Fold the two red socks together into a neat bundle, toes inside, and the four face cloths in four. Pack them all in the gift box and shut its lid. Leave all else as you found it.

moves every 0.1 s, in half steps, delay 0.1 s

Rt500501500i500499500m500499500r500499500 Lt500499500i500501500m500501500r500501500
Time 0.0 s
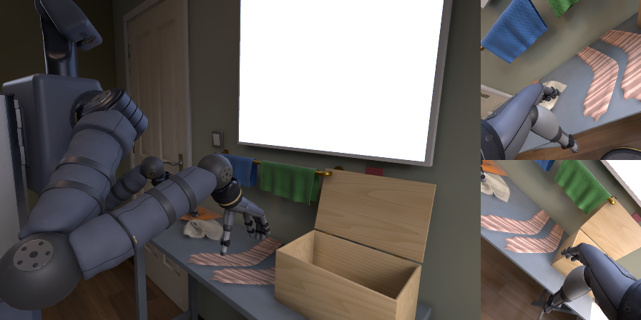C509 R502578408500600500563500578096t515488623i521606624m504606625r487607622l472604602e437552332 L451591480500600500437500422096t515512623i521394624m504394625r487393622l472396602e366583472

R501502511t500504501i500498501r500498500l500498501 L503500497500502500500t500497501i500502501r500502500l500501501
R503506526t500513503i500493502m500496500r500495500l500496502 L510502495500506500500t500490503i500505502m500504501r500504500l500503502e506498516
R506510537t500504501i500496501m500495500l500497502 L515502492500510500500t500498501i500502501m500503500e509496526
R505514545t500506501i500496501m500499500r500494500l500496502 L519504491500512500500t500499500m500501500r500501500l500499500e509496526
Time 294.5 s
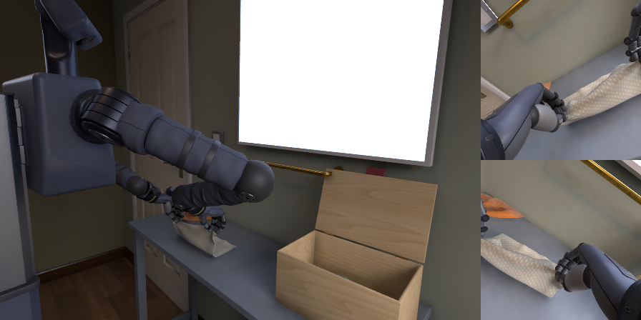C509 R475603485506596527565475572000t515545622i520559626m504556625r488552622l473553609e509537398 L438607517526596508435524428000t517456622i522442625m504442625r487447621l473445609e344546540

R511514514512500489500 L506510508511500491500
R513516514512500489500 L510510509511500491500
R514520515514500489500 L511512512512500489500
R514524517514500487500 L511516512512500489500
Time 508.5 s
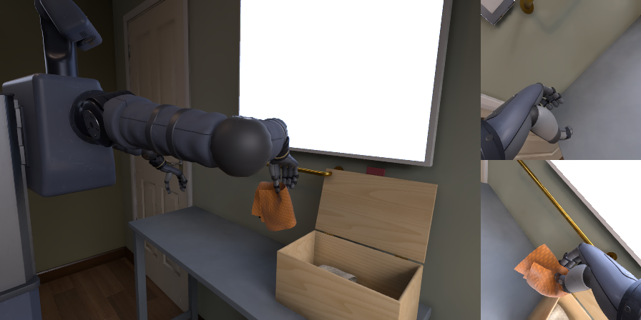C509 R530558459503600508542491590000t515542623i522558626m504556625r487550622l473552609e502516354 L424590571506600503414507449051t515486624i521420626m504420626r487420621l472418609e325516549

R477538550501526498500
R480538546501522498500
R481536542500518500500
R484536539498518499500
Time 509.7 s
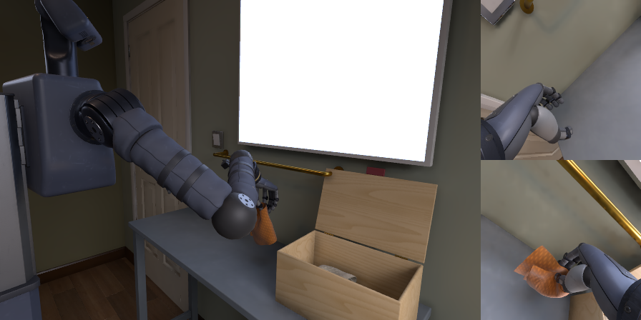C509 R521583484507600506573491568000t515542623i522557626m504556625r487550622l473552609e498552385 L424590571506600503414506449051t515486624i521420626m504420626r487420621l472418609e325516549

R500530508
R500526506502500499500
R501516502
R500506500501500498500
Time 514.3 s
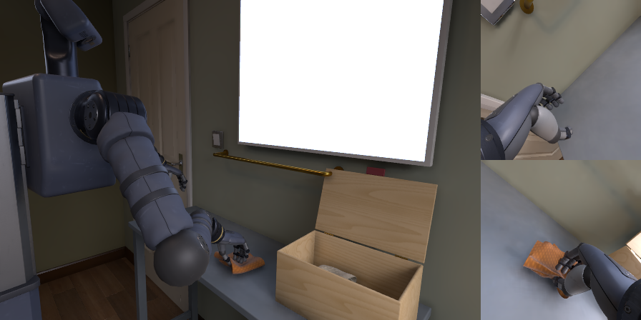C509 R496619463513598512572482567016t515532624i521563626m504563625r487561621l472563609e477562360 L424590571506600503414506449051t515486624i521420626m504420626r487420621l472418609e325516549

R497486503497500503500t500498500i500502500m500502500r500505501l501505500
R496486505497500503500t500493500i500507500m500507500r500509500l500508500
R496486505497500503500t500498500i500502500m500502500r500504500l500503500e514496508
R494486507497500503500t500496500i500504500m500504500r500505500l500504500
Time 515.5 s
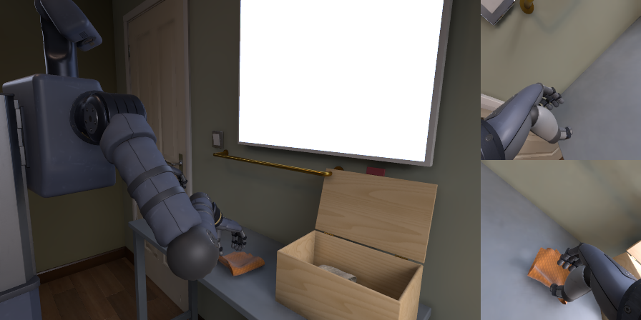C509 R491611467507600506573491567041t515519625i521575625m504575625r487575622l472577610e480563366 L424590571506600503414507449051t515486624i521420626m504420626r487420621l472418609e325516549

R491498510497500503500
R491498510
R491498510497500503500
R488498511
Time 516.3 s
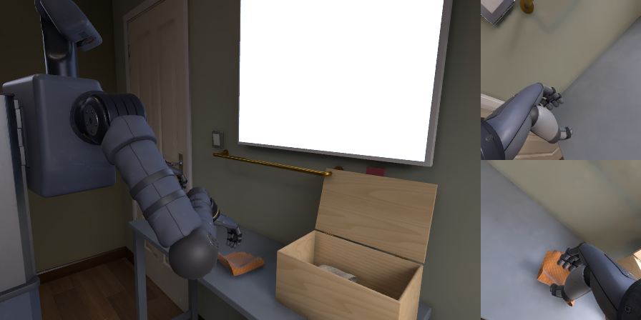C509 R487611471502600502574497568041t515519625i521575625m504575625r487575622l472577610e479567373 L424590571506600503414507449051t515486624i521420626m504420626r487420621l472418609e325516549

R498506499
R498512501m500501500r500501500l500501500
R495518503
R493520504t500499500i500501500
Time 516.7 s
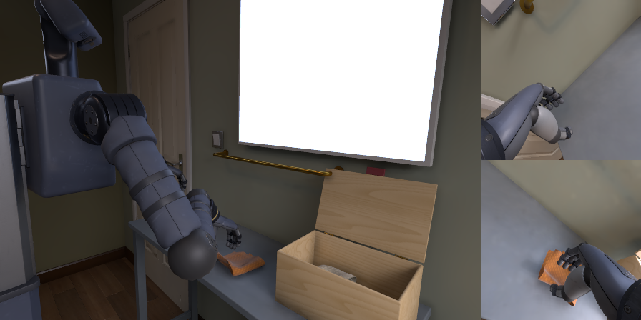C509 R487613471502600502574497568041t515519624i521575625m504575625r487576622l472578610e479567373 L424590571506600503414507449051t515486624i521420626m504420626r487420621l472418609e325516549

R493522504
R493522504
R493522504502498499500
R493522504
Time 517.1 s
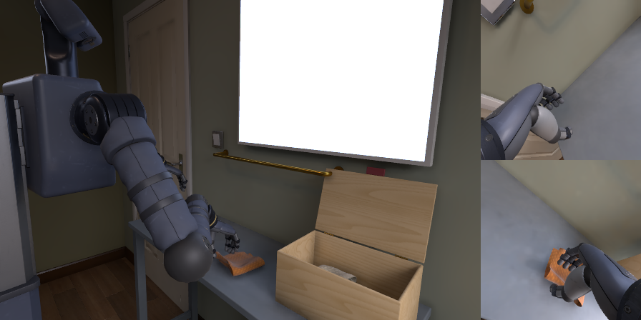C509 R485618472503600502573497568042t515518624i521576625m504576625r487576622l472578610e477569374 L424590571506600503414507449051t515486624i521420626m504420626r487420621l472418609e325516549

R495518503500500500500
R497512503
R499508502
hold
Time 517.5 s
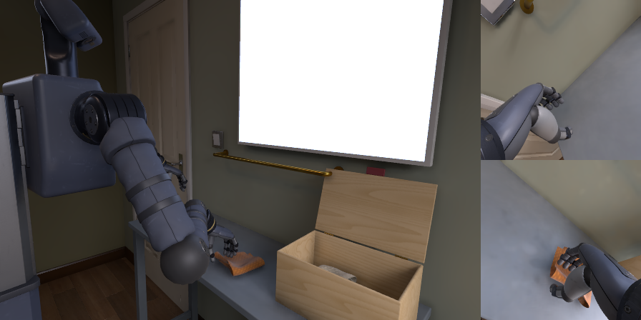C509 R484621473503600503573496568043t515518624i521576625m504576625r487576622l472578610e475570374 L424590571506600503414507449051t515486624i521420626m504420626r487420621l472418609e325516549

hold
R498498499
Rt500502500i500499500r500499500l500499500
R500500500t501506500i500497500m501498500
R502500501t500503500m500497500r500497500l500498500
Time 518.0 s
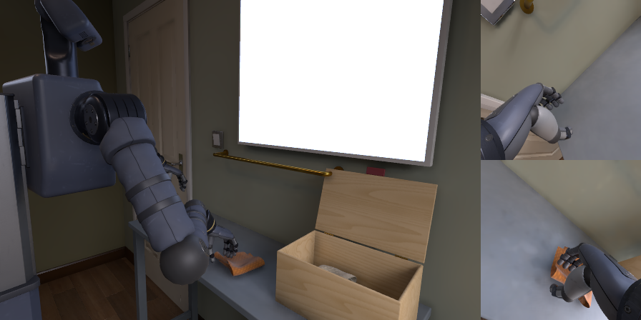C509 R484621473503600503573496568042t515518624i521576625m504576625r487576622l472578610e475570374 L424590571506600503414507449051t515486624i521420626m504420626r487420621l472418609e325516549

Rt500504500m500498500r500497500l500497500
Ri500497500m500497500r500497500l500498500
R501498502t500503500i500498500m500499500r500497500l500497500
Rt501508498i500496499m500498499r500496500l500495500
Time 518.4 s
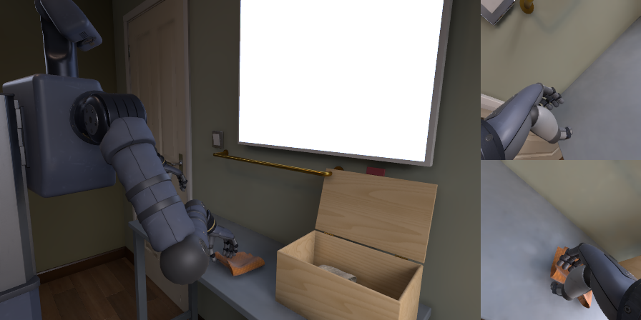C509 R484621473503600503573496568034t515523625i521572625m504573625r487573622l472575610e475570374 L424590571506600503414507449051t515486624i521420626m504420626r487420621l472418609e325516549

Rt500501500i500499500m500499500r500495500l500494500
Rt500504499i500497500m500498500r500495500l500495500
Rt499498501m500498501r500499500l501500500
Rt500502500i500499500m500499500r500498500l501498500
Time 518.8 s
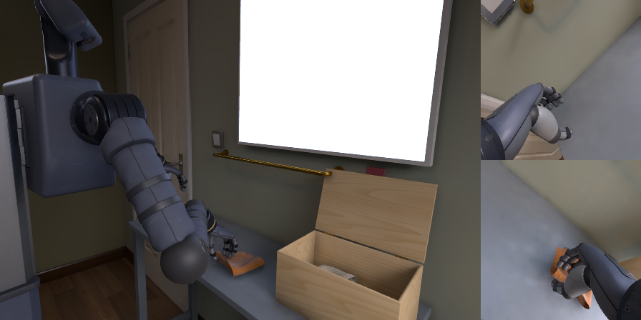C509 R484621473503600503573496568028t515527624i521569625m504571625r487567622l472569610e475571375 L424590571506600503414506449051t515486624i521420626m504420626r487420621l472418609e325516549

Rt501508498i500496499m500498499r500498500l500498500
R502500501t500501500i500498500m500496500r500499500l500499500
Rt500501500i500499500m500499500r500497500l500497500
Rt500504499i500497500m500498500
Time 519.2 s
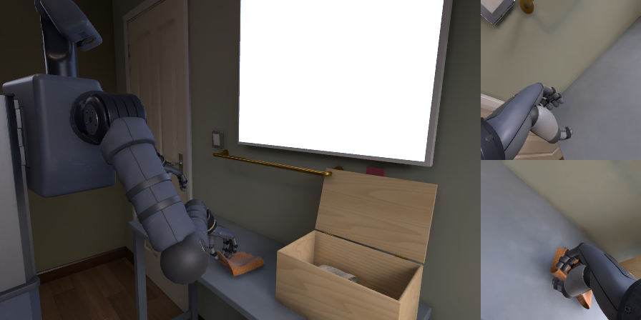C509 R485621474503600503573496568020t516532623i521566625m504568625r487565622l472568610e475571375 L424590571506600503414507449051t515486624i521420626m504420626r487420621l472418609e325516549

Rt501512497i500494499m500497499r500497500l500497500
hold
Rt500508498i500496499m500497499r500498500l500498500
R501500502t500504499i500497499m500497499r500498500l500497500
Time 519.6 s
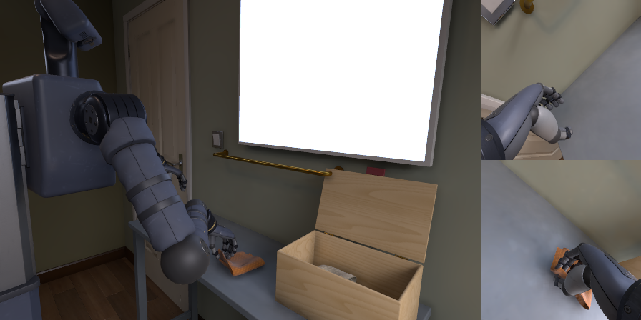C509 R485621474503600503573496568008t516540621i521561624m504565624r487562622l472565610e475570375 L424590571506600503414507449051t515486624i521420626m504420626r487420621l472418609e325516549

Rm500497500r500498500
Rt500502500i500497500r500498500
Rm500498500r500498500l500499500
R502500501t500503500r500498500l500498500
Rt500504499i499496499m500498500r500498500
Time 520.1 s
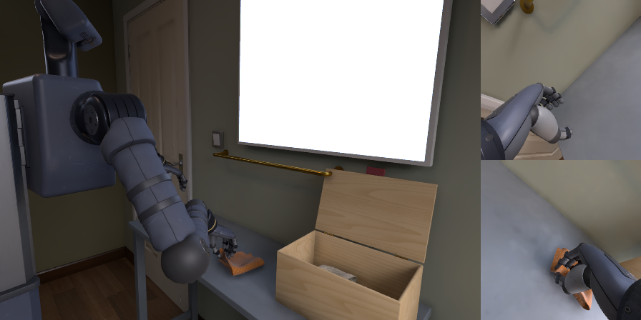C509 R485621474503600503573496568002t516542621i521559624m504561624r487559622l472561610e475571375 L424590571506600503414506449051t515486624i521420626m504420626r487420621l472418609e325516549

Rt500505499m500498500r500498500l500498500
Ri500495499m500498500r500498500l500498500
R501500502m500498499r500498500
Rt500505498i500494498m500497499r500498500l500498500
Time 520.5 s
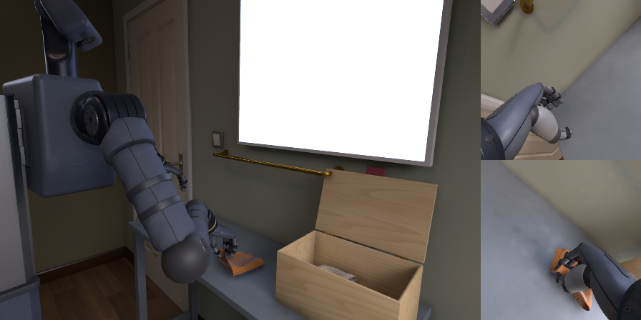C509 R485621474503600503573496568001t516543622i521559625m504560624r487557622l472559610e475571375 L424590571506600503414507449051t515486624i521420626m504420626r487420621l472418609e325516549

R500500500t500506498i500494498
hold
hold
Ri499494498r500499500
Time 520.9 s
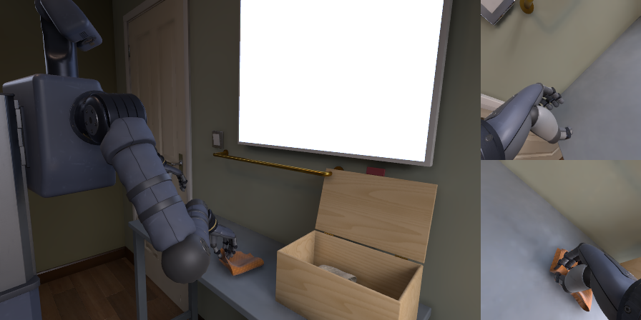C509 R485621474503600503573496568000t516543622i521559625m504559624r487555622l472557610e475571375 L424590571506600503414506449051t515486624i521420626m504420626r487420621l472418609e325516549

R500496500l500499500
R498492501i499493498
R497488503
R494486505e506498508
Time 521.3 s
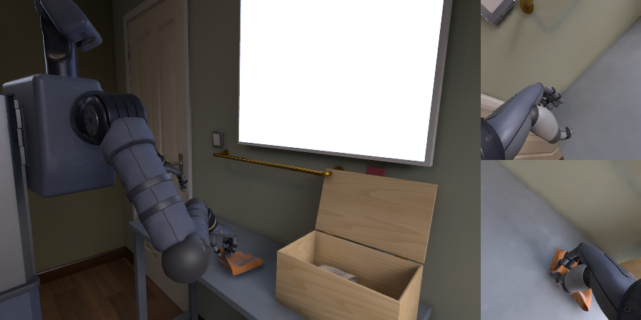C509 R485620474503600502573496568000t516543622i521558625m504558624r487554622l472556610e475571375 L424590571506600503414506449051t515486624i521420626m504420626r487420621l472418609e325516549

R494484507m500497500e506498508
R496484505500502500500t500507498e503500509
R496486505
R494488505i500493498r500499500l500499500
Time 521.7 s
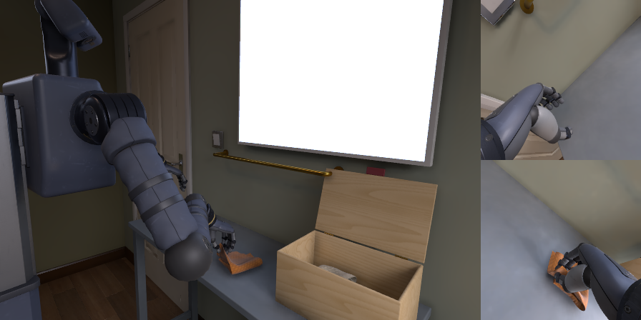C509 R484617476503600503574496567000t516543622i521558625m504558625r487554622l472556610e476570377 L424590571506600503414507449051t515486624i521420626m504420626r487420621l472418609e325516549

R497490503t501508497i500492498m501497499
hold
Rr500499500l500499500
hold
Ri499492497m500496499r500499500
R498500501
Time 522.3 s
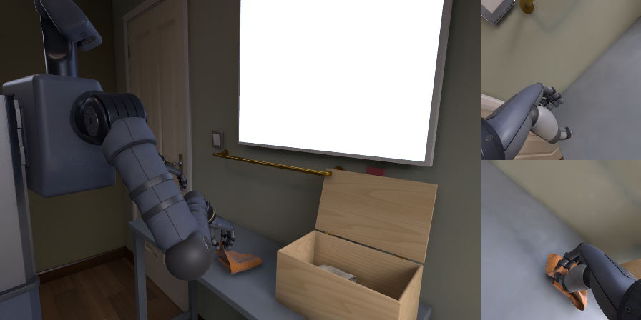C509 R484615476503600503574496567000t516543623i521558626m504557625r487553622l472555610e476571378 L424590571506600503414506449051t515486624i521420626m504420626r487420621l472418609e325516549

R493498508
R490498514
R489496517
R487496521
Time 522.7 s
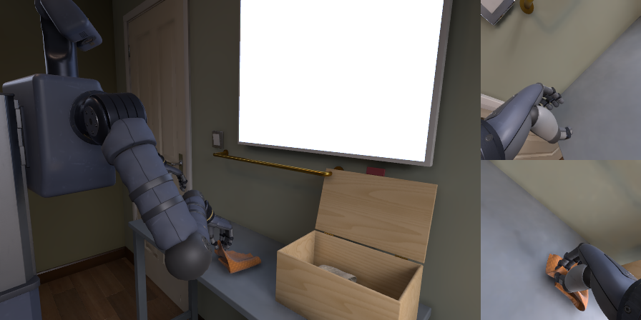C509 R482615478503600502574496567000t516543623i521557625m504557625r487552622l472554610e476572380 L424590571506600503414507449051t515486624i521420626m504420626r487420621l472418609e325516549

R485494523500498500500
R483494522
R484494525
R484494527
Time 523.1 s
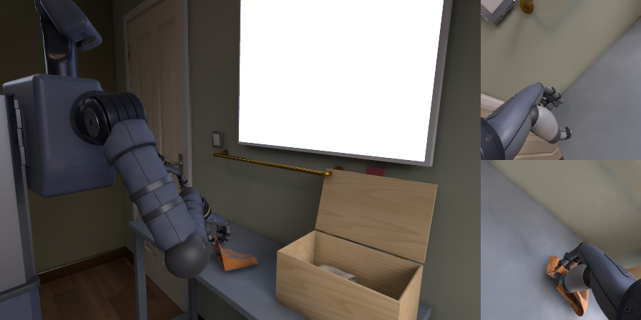C509 R479614483503600503573496568000t516543623i521557625m504556625r487552622l472554610e474574385 L424590571506600503414507449051t515486624i521420626m504420626r487420621l472418609e325516549

R482494526
R481492528
R481490530
R481490530
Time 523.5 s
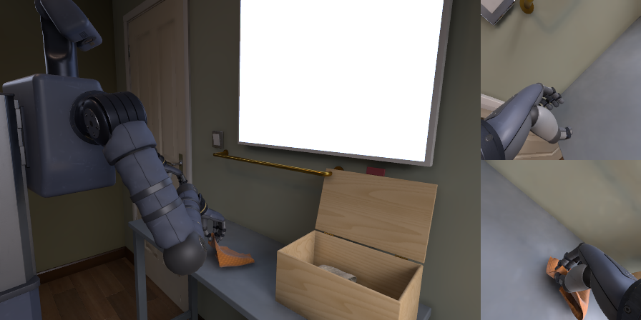C509 R474612490503600503573496568000t516543623i521557625m504556625r487552622l472554610e471577393 L424590571506600503414507449051t515486624i521420626m504420626r487420621l472418609e325516549

R481488530
R481488530
R481488530e495502538
R481488530
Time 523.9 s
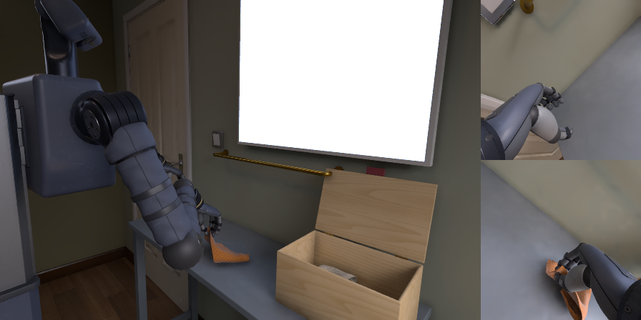C509 R471610496503600502573496568000t516543623i521557625m504556625r487552622l472554610e469578399 L424590571506600503414507449051t515486624i521420626m504420626r487420621l472418609e325516549

R481488530
R481490528
R481492528
R481492528
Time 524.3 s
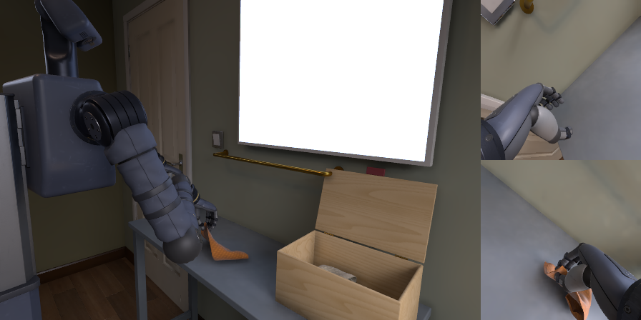C509 R466607503503600502573496568000t516543623i521557625m504556625r487552622l472554610e467579407 L424590571506600503414506449051t515486624i521420626m504420626r487420621l472418609e325516549

R482494526
R484494525
R484494525
R485494523
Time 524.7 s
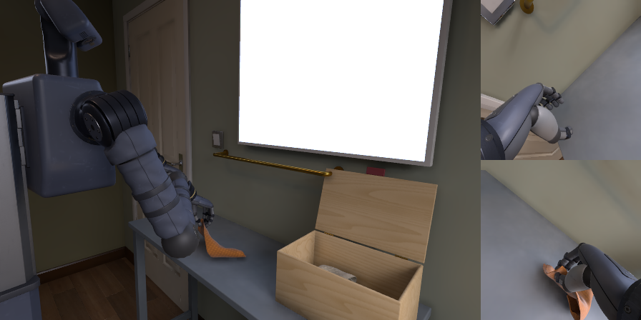C509 R463606509503600502573496568000t516543623i521557625m504556625r487552622l472554610e464579414 L424590571506600503414507449051t515486624i521420626m504420626r487420621l472418609e325516549

R488496519
R489496517
R490498514
R493498510
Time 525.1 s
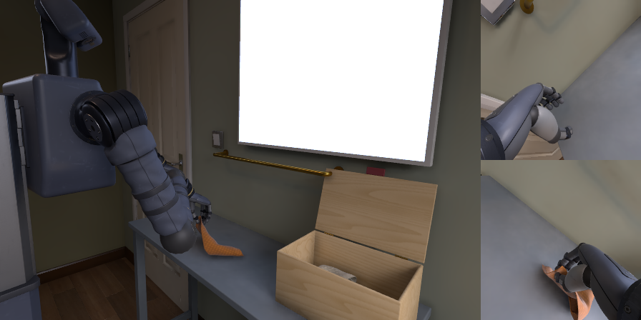C509 R460605513503600502573496568000t516543623i521557625m504556625r487552622l472554610e461579419 L424590571506600503414507449051t515486624i521420626m504420626r487420621l472418609e325516549

hold
hold
hold
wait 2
R496494505500498500500
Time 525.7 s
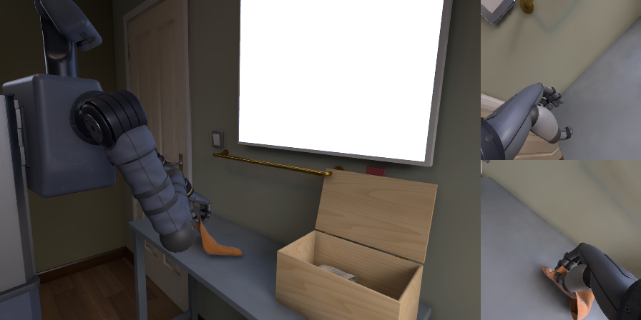C509 R459605514503600503573496568000t516543623i521557625m504556625r487552622l472554610e461578420 L424590571506600503414507449051t515486624i521420626m504420626r487420621l472418609e325516549

R490488512498496499500
R487486517498494499500
R486486519500492500500e505492518
R486488521501490502500e505490518
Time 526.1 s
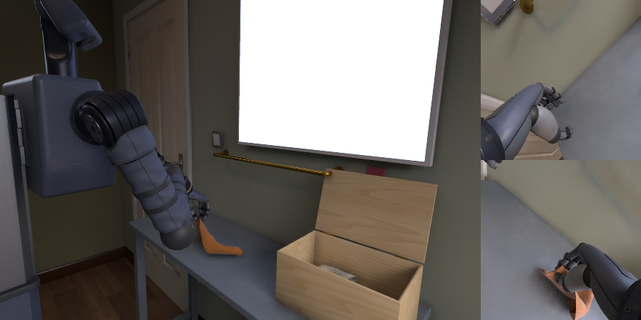C509 R457603516503600502571497570000t516543623i521557625m504556625r487552622l472554610e460578423 L424590571506600503414507449051t515486624i521420626m504420626r487420621l472418609e325516549

R485488523499490502500e500492521
R482492524500490500500e496494522
R480496525500490500500e496494522
R479502529500490500500t501509497
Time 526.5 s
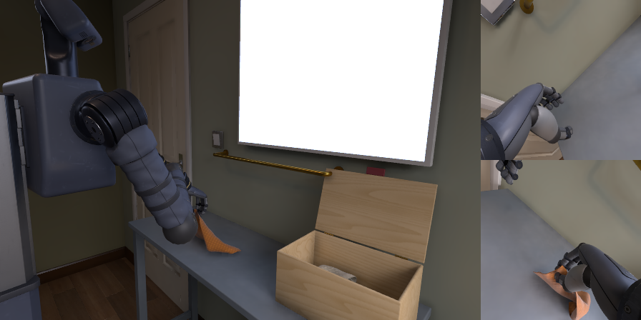C509 R453601522502600502565497576000t516543623i520557625m504556625r487552622l472554610e460576429 L424590571506600503414506449051t515486624i521420626m504420626r487420621l472418609e325516549

R479508529502488501500
R479514529502486501500
R481518530500488500500r500499500l501499500
R481520528500490500500
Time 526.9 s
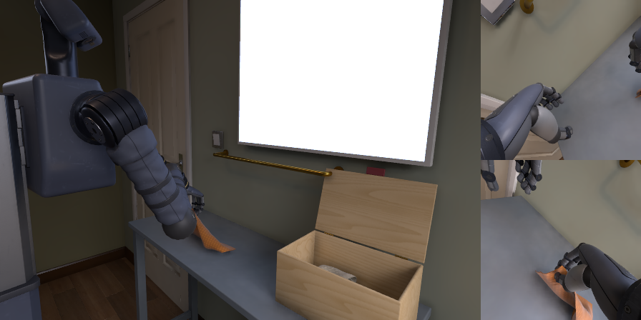C509 R449603528502600502559497581000t516543623i521557625m504556625r487552622l472554610e459575432 L424590571506600503414507449051t515486624i521420626m504420626r487420621l472418609e325516549

R480522525500490500500
R484526520500490500500
R486530519499492502500
R489532517499494502500
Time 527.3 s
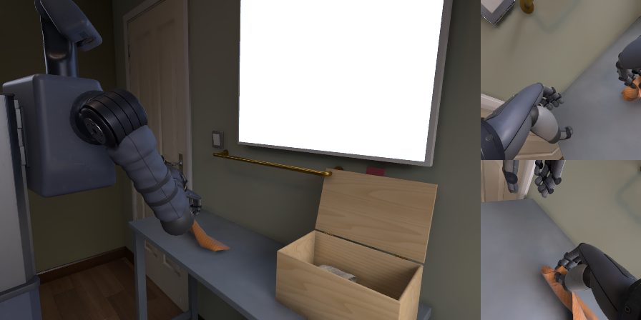C509 R445608534502600502552498585000t516543623i520558625m504556625r487551622l473554610e457574435 L424590571506600503414507449051t515486624i521420626m504420626r487420621l472418609e325516549

R489530516500496500500e506490514
R489528516500498500500e516484517
R492526514499498502500e515484519
R493524510e508488515
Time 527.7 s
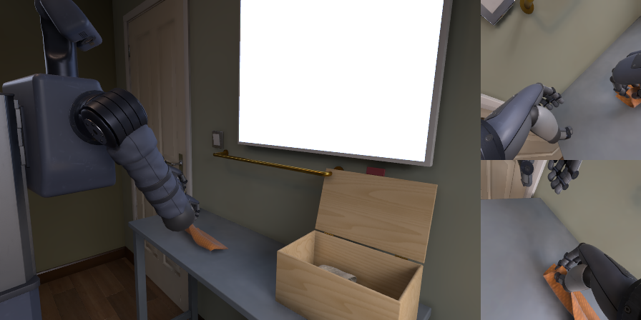C509 R442615537501600501549499587000t516543623i520558625m504556625r487551622l473553610e457571439 L424590571506600503414507449051t515486624i521420626m504420626r487420621l472418609e325516549

R493522508499500502500e502490513
R494520507e502490513
R494516505498500501500e503492511
R497508503e502496507
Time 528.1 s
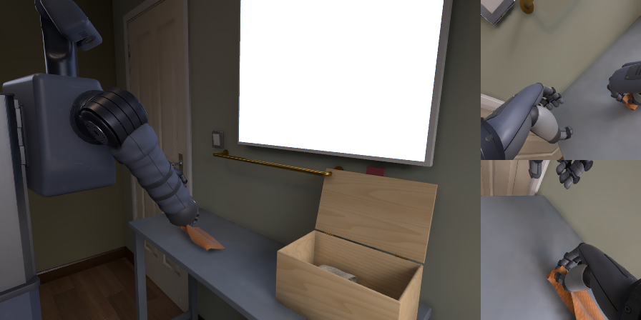C509 R441620540500600500549500587000t516543623i520558625m504556625r487551622l473553610e459569442 L424590571506600503414507449051t515486624i521420626m504420626r487420621l472418609e325516549

Ri500491497
R501502498
hold
hold
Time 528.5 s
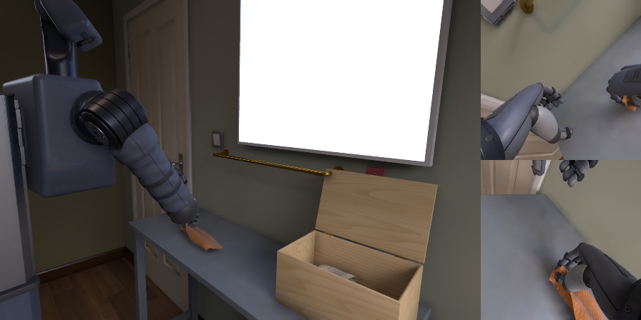C509 R440621540500600499549501587000t516543623i521557625m504556625r487551622l473553610e459568443 L424590571506600503414506449051t515486624i521420626m504420626r487420621l472418609e325516549

Rt501510496
R502494501
R503484497
R504474495
R504470493501500498500
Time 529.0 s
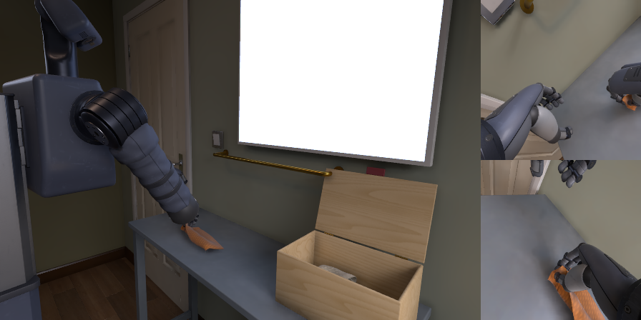C509 R441619540500600499549501587000t516543623i521557625m504556625r487551622l473553610e459568443 L424590571506600503414507449051t515486624i521420626m504420626r487420621l472418609e325516549

R506466493
R509464492
R509462490500500500500
R510460488
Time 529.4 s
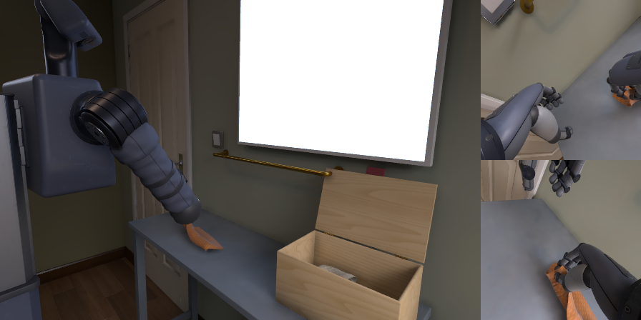C509 R442612538500600500549500587000t516543623i521557625m504556625r487551622l473553610e462568442 L424590571506600503414507449051t515486624i521420626m504420626r487420621l472418609e325516549

R512456487
R515456486e524490495
R515456484
R518454482500498500500
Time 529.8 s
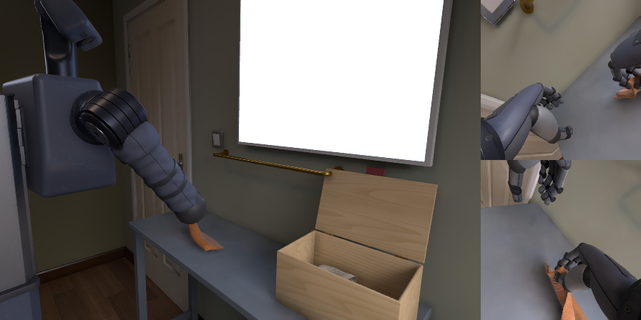C509 R445603535500600500549500587000t516543623i521557625m504556625r487551622l473553610e466567440 L424590571506600503414507449051t515486624i521420626m504420626r487420621l472418609e325516549

R520452481
R521452479500498500500
R519454477500496500500
R521454477500496500500
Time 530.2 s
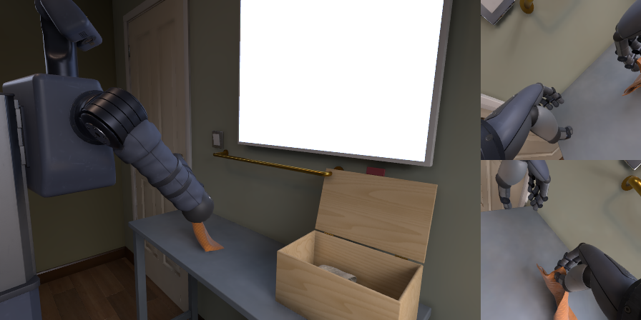C509 R449592531500600501548499588000t516543623i521557625m504556625r487551622l473553610e471565438 L424590571506600503414506449051t515486624i521420626m504420626r487420621l472418609e325516549

R521456477500496500500
R522456475500496500500
R522456475500496500500e530484490
R524456476501494498500
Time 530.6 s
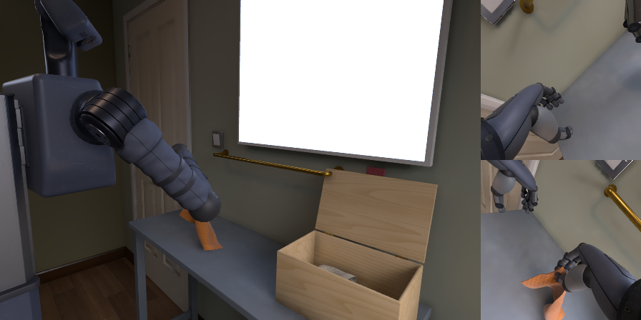C509 R454582526500600501545499589000t516543623i521557625m504556625r487551622l473553610e477563435 L424590571506600503414506449051t515486624i521420626m504420626r487420621l472418609e325516549

R524458476501494498500
R522460475502494501500
R521462477502492499500
R519464477502492499500
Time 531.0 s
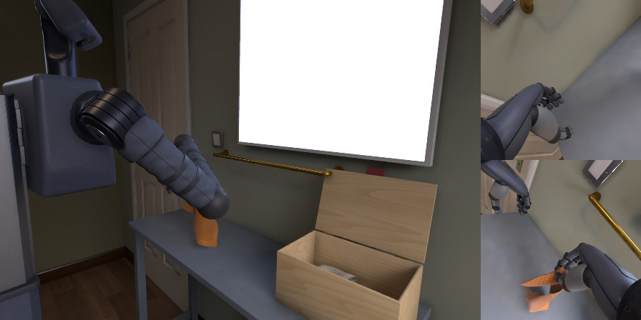C509 R459573520501600503541497591000t516543623i521557625m504556625r487551622l473553610e483560432 L424590571506600503414506449051t515486624i521420626m504420626r487420621l472418609e325516549

R517464478502494499500
R516466480502494499500
R515468484502492501500
R515472486502492501500
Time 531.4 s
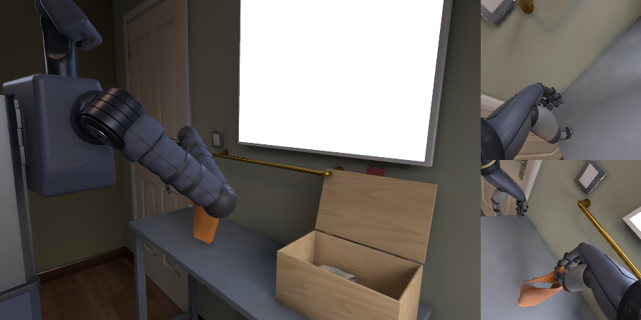C509 R463565516502600505536494593000t516543623i521557625m504556625r487551622l473553610e488558429 L424590571506600503414507449051t515486624i521420626m504420626r487420621l472418609e325516549

R513476485502494499500
R512478487501494498500
R507484492
R503494497500498500500
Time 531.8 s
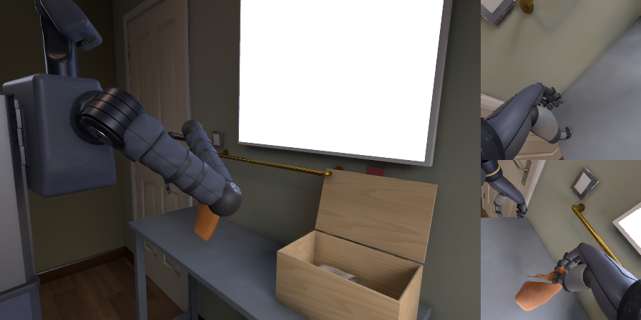C509 R466559512503600507530493595000t516543623i521557625m504556625r487551622l473553610e491555426 L424590571506600503414507449051t515486624i521420626m504420626r487420621l472418609e325516549

hold
hold
hold
hold
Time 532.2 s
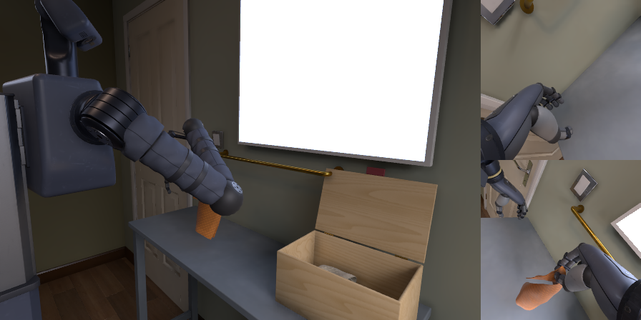C509 R466559512502600507530493595000t516543623i521557625m504556625r487551622l473553610e492555426 L424590571506600503414506449051t515486624i521420626m504420626r487420621l472418609e325516549

hold
hold
hold
hold
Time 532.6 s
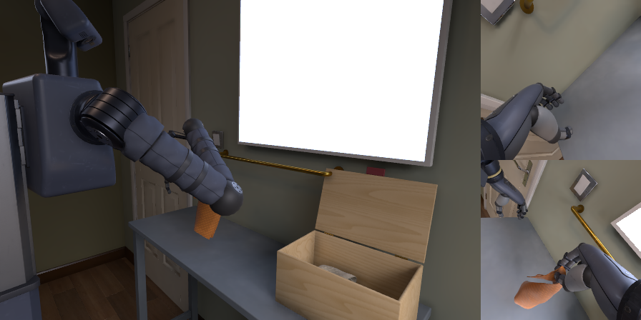C509 R466559512502600507530493595000t516543623i521557625m504556625r487551622l473553610e492555426 L424590571506600503414506449051t515486624i521420626m504420626r487420621l472418609e325516549

hold
hold
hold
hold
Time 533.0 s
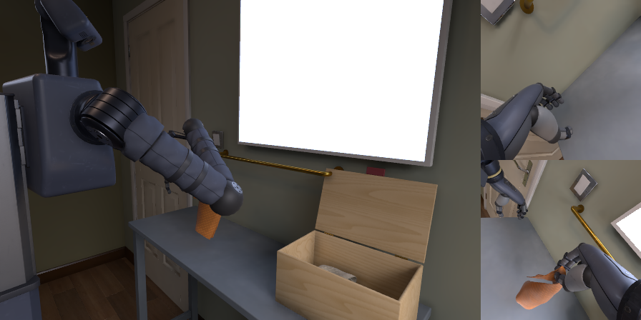C509 R466559512502600507530493595000t516543623i521557625m504556625r487551622l473553610e492555426 L424590571506600503414507449051t515486624i521420626m504420626r487420621l472418609e325516549

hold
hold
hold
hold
